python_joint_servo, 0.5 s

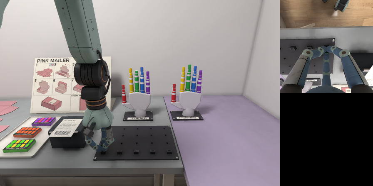R joints -12 23 136 -9 12 -67, 306 71 39, 1 0 -100, 4 100 0, 1, tips 0 -8 147, 7 4 147, -9 5 147. Torso joints 258. Base. Camera -16 -276 400, 80 48 -36, 51 -86 -3
arm.servo_j([-0.209, 0.408, 2.369, -0.155, 0.209, -1.177])
arm.gripper.move(0.001)
arm.move_thumb(0.000, -0.008, 0.147)
arm.move_index(0.007, 0.004, 0.147)
arm.move_middle(-0.009, 0.005, 0.147)
torso.move(0.258)
base.move(0.000, 0.000, 0.000)

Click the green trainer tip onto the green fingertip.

arm.servo_j([-0.201, 0.310, 2.195, -0.066, 0.480, -1.277])
arm.gripper.move(0.000)
arm.move_thumb(0.000, -0.003, 0.144)
arm.move_index(0.001, 0.000, 0.144)
arm.move_middle(-0.004, 0.002, 0.144)
